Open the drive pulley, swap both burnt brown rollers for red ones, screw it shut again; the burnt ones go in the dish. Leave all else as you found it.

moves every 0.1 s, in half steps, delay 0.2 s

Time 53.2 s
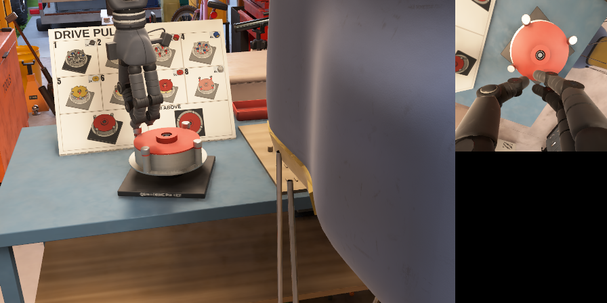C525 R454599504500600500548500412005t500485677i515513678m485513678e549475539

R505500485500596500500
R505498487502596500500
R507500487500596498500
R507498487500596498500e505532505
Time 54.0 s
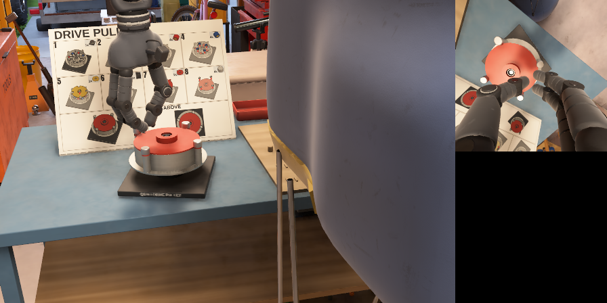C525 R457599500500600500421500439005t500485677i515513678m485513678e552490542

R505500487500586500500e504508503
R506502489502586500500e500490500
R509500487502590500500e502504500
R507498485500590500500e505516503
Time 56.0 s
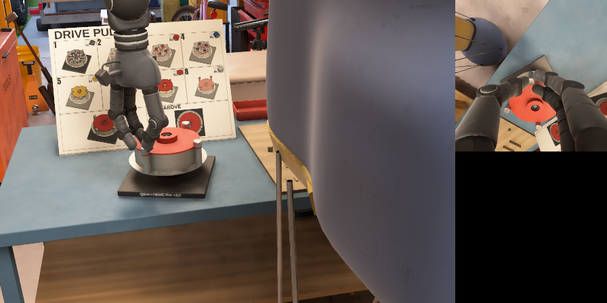C525 R457606490500600500424500565005t500485677i515513678m485513678e546484538

hold
R500498498i500496500m500496500
R500500498500496500500i500495500
R500500498500492500500m500495500
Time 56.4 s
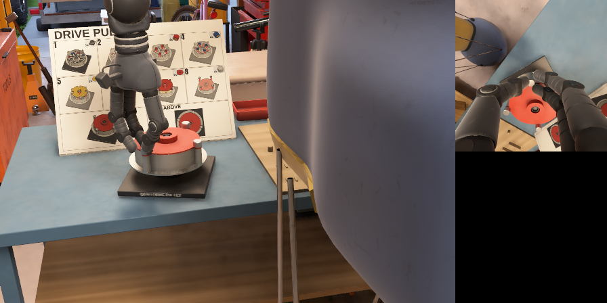C525 R457607490500600500424500565005t500485677i515513678m485513678e545485538

R501498496500490500500t500503499i500499499m500499499
R501498496500478500500t500506498i500499499m500497499
R503500496500460500500t500506498i500498499m500496498
R503498496500434500500e495478495
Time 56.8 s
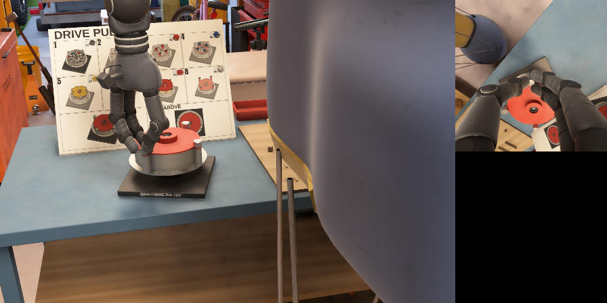C525 R457607490500600500421500561002t500485677i515508678m485510678e545485538

R503498495500412500500
R503500495500400500500t500503499e492460490
R505500497498398500500t500503499i500498499m500495498
R504500499498398500500t500504498e492458488
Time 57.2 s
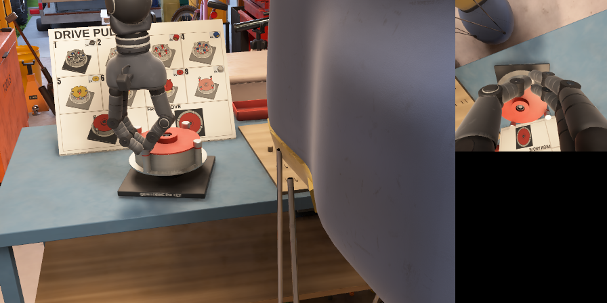C525 R458607490500600500402500520000t500490675i515507677m485510678e544480537

R504500499498398500500t500505498i500497499m500494498
R504500501500396500500m500493498
R504500501500396500500t500505498i500497499m500493497e489458484
R502500500500398500500t500506498
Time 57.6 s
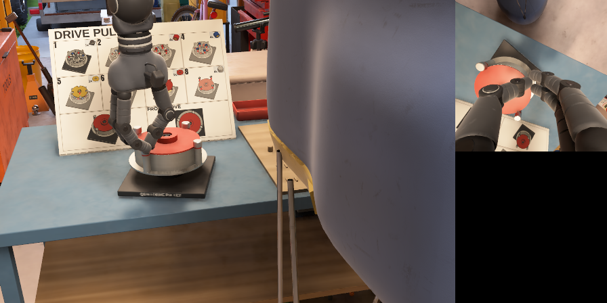C525 R459607490500600500420500440000t500491675i515505676m485510678e542470534

R502500502498398500500t500507497i500497498m500492496e486456479
R502500502498398500500t500508497i500496498
R500500502500398500500t500508496m500491496
R498500502500398500500t500509496i500496498m500490496e481460472
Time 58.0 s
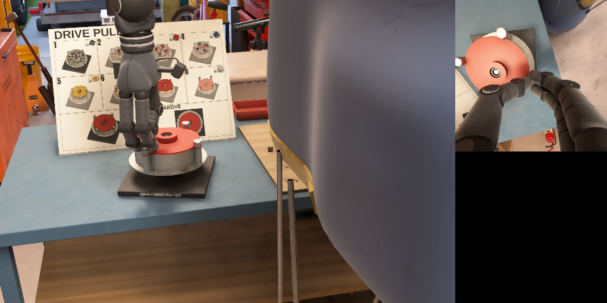C525 R459607491500600500483500401000t500491675i515504676m485510678e540460530

R498500502500398500500i500495498
R496500501500398500500t500510495m500489495e475460464
R496500501498396500500t500511495i500494497m500488495
R496500501498394498500
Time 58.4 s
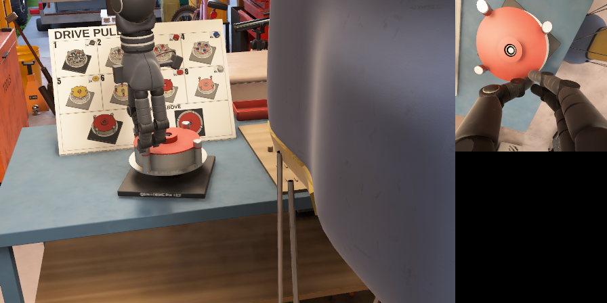C525 R459607492500600500555501417000t500492674i515504675m485510678e536451524

R496500499500394500500e470462455
R495500497500394500500
R495500497500394500500
R495500497500398500500e469470453
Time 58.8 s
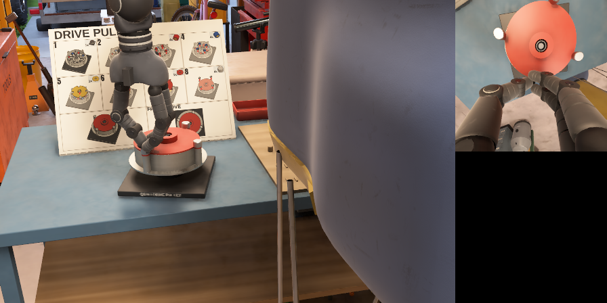C525 R458607492500600500598500479000t500492674i515504675m485510678e530441515

R496500497500406500500e480482469
R497500495500414500500e492498490
R497500495500416500500e504516513
R497500495500416500500
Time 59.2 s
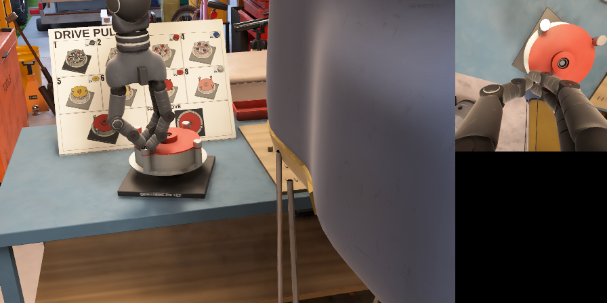C525 R457607492501600500587499549000t500493674i515504675m485510678e525435506

R497500495498416500500e502510509
R497500493500416500500e499506504
R499500494500416502500e504510511
R499500494500416500500e498504500
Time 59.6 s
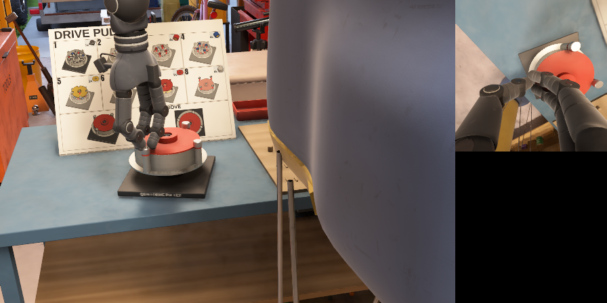C525 R457607491501600500542500591000t500493674i515504675m485511678e525435506

R499500494498416500500e503508507
R499500494498416500500e498504500
R499500494500430500500e499506504
R499500494500460500500
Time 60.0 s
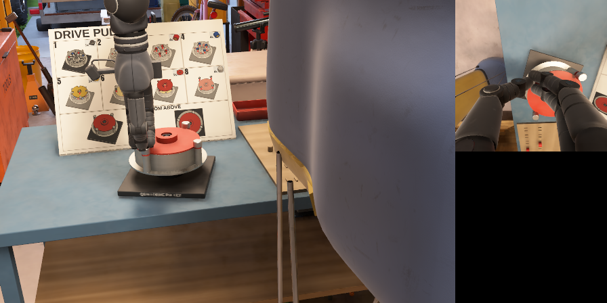C525 R457607491500600500481500598000t500493674i515504675m485510678e525435506

hold
hold
R499500496500504502500e507514516
R499498496500510502500t500507496i500497498m500490495e514524529
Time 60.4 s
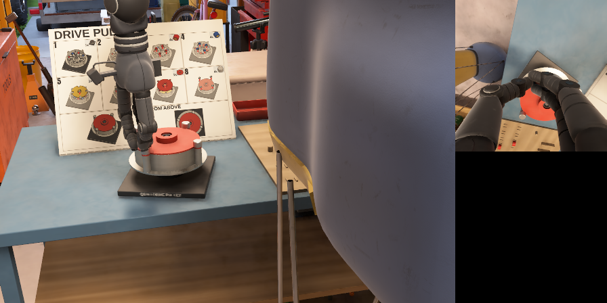C525 R457607490501600500457500590000t500492674i515504675m485510678e524435506

R498498498500528500500t500501500i500503501m500496498e528546555
R498498498500550500500t500494502i500508502m500501499e539566571
R498496500500576502500t500493503i500508503m500502500
R500498502502598502500t500494502i500506502m500502500
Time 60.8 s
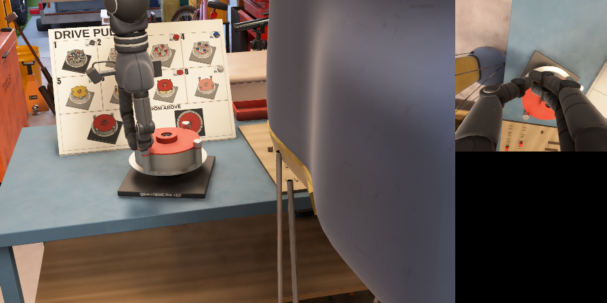C525 R457607491500600500465500594000t500493674i515505675m485511678e527439511

R502498502502608500500t500497501
R502498502500608500500
R502498500500606500500
R504498503502604500500
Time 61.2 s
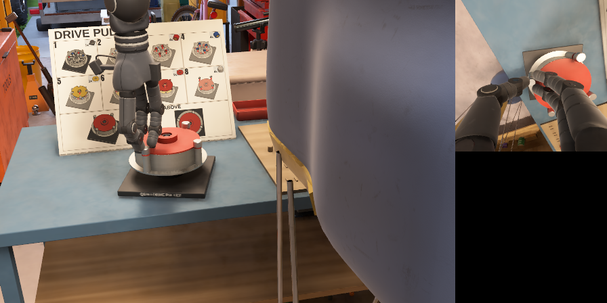C525 R457607491500600500538500592004t500486677i515512678m485513678e534451523

R504498501502602498500
R504498501502602500500
R504500499502602500500
R507500497500602500500e518546522
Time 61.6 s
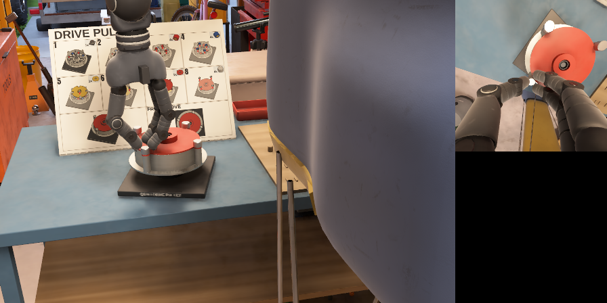C525 R457607492500600500592500540005t500486677i515513678m485513678e540461530

R505498497500602500500
R503498496502598498500
R503500496502592498500e508526510
R503498496502588500500e505516505
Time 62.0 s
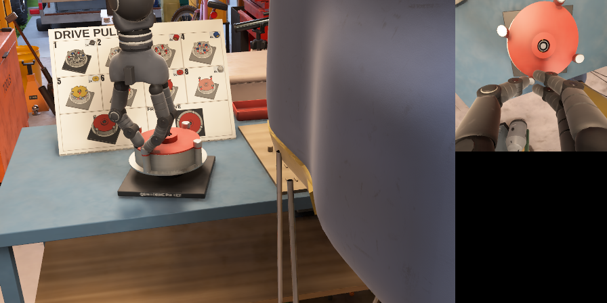C525 R458607492500600500594500467005t500486677i515513678m485513678e544471535

R503498495502592500500
R504498493500598500500
R501498494500600500500e510538510
R501498494500600500500
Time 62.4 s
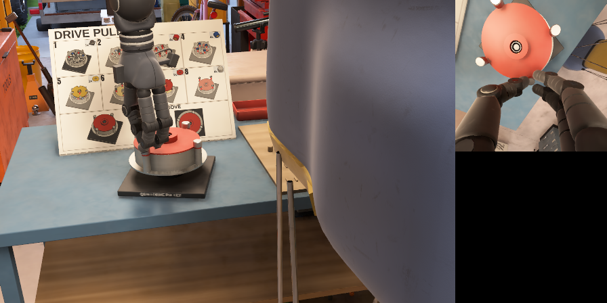C525 R459607492500600500552500415005t500486677i515513678m485513678e546477537

R500498492502598500500
R500500492502598498500
R497498493500598498500
R497498493500598500500
